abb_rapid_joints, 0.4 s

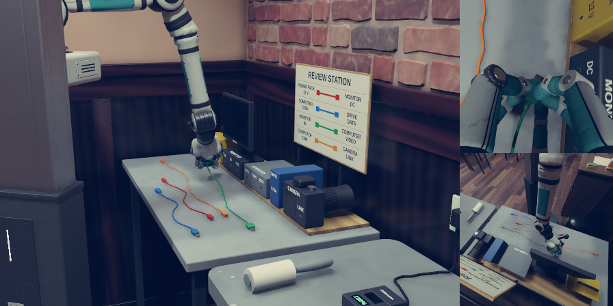R joints 44 75 92 -71 -37 125, 567 -296 59, 66 15 -73, -1 -98 -21, 13, tips 0 -14 139, 7 -3 136, 8 10 139, -4 16 140, -15 -13 141. Torso joints 872. Base. Camera -1182 -823 550, 94 24 -24, 25 -97 -1
MoveAbsJ [44.5,75.2,92.4,-70.5,-37.3,125.2], vmax, fine, tool0;
g_MoveTo 12.5;
Set_thumb [0.0,-13.6,138.7];
Set_index [6.6,-2.8,135.8];
Set_middle [7.8,9.6,138.7];
Set_ring [-3.7,16.4,140.4];
Set_little [-14.8,-13.2,141.2];
Set_torso [871.9];
Set_base [0.0,0.0,0.0];

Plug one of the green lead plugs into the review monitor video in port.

MoveAbsJ [40.5,74.2,97.6,-42.5,-36.4,116.5], vmax, fine, tool0;
g_MoveTo 0.0;
Set_thumb [0.0,-11.6,138.0];
Set_index [4.1,-1.2,134.4];
Set_middle [1.8,2.7,132.8];
Set_ring [-1.7,1.4,132.4];
Set_little [-2.8,0.8,132.2];
